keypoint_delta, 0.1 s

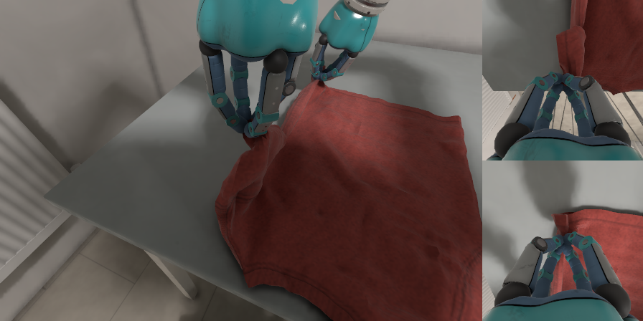R 155 203 411, -14 95 28, 33 31 -89, 0, tips 0 -6 124, 9 0 124, 0 4 122, -5 0 124. L 8 138 181, -5 100 2, 94 4 34, 1, tips 0 8 124, 8 0 125, 0 -6 125, -9 0 124. Base. Head 0 48. Camera 258, 0 74 67, 100 0 0

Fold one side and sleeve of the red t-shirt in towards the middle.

R511502493491495507491497507t500530476i462500464m500466467r537500461 L522495491489501502498500505t500470476i460500460m500539460r539500463 B500500500 E500500
